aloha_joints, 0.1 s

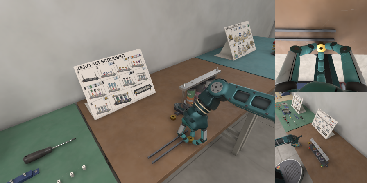R joints 3 -11 95 38 -69 107, 344 48 826, 0 0 -100, -49 -87 0, 21, tips 0 -21 152, 18 11 152, -13 7 151. Torso joints 822. Base. Camera 109 435 1336, 72 -44 -53, -56 -82 -8
[0.058, -0.184, 1.665, 0.663, -1.209, 1.875, 0.14, 0.000, -0.021, 0.152, 0.018, 0.011, 0.152, -0.013, 0.007, 0.151, 0.822, 0.000, 0.000, 0.000]

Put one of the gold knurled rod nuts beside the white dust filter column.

[0.059, -0.189, 1.692, 0.658, -1.227, 1.889, 0.04, 0.000, -0.011, 0.148, 0.006, 0.003, 0.145, -0.001, 0.001, 0.144, 0.822, 0.000, 0.000, 0.000]
